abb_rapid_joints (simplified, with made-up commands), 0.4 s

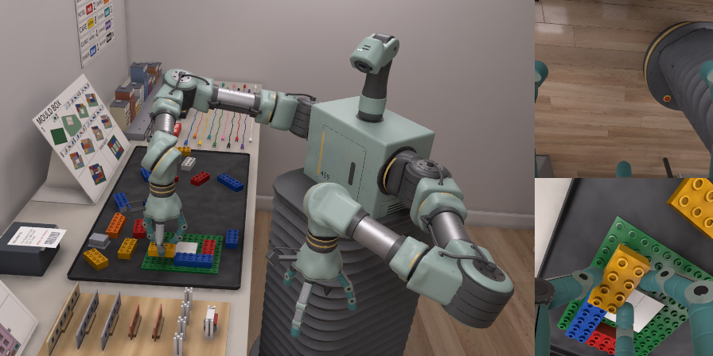R joints 104 33 -113 99 -105 85 -19, 512 -159 60, 1 3 -100, -55 -84 -3, 35, tips 0 -30 147, 20 13 146, -19 13 146. L joints 92 58 -78 130 -124 124 -60, 372 257 133, 0 0 -100, 0 -100 0, 142, tips 0 82 147, 71 -41 147, -71 -41 147. Torso joints 259. Base. Camera 926 828 843, -52 -71 -48, -83 55 8
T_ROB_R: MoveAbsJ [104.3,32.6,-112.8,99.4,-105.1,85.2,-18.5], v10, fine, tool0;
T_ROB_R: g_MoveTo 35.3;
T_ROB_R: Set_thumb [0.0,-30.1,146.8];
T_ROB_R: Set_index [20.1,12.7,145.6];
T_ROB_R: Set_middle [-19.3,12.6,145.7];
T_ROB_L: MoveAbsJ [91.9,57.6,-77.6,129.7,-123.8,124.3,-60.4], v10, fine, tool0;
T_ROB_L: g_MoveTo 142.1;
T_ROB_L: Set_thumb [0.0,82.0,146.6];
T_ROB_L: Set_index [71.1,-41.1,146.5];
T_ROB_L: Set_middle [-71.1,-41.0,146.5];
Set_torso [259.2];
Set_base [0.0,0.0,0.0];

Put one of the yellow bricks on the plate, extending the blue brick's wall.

T_ROB_R: MoveAbsJ [103.8,32.7,-112.9,99.1,-105.4,84.9,-18.1], v10, fine, tool0;
T_ROB_R: g_MoveTo 20.3;
T_ROB_R: Set_thumb [0.0,-19.6,143.4];
T_ROB_R: Set_index [19.7,5.0,144.2];
T_ROB_R: Set_middle [-20.3,6.7,145.0];
